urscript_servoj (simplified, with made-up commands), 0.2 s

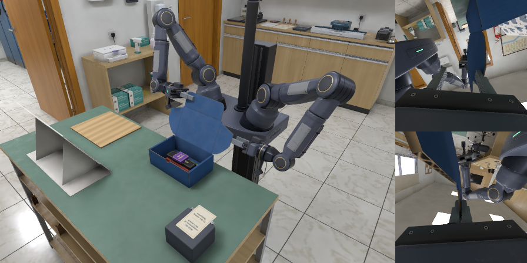R joints 20 24 -1 134 64 80 3, 298 -70 266, 0 100 0, -95 0 -30, 2. L joints 57 46 16 118 36 76 -5, 300 173 147, 0 -100 0, 90 0 43, 64. Torso joints 576. Base. Camera 1112 664 770, -64 -55 -53, -66 76 0
right: servoj([0.3461, 0.4121, -0.0227, 2.3422, 1.1110, 1.3894, 0.0522])
right: rq_move(250)
left: servoj([0.9923, 0.7947, 0.2817, 2.0641, 0.6370, 1.3243, -0.0793])
left: rq_move(107)
set_torso([0.576])
set_base([0.000, 0.000, 0.0000])

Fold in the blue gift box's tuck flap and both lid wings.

right: servoj([0.3228, 0.4194, -0.0315, 2.3181, 1.1197, 1.3942, 0.2371])
right: rq_move(255)
left: servoj([0.9554, 0.7849, 0.3044, 2.0311, 0.6743, 1.3325, -0.0340])
left: rq_move(106)
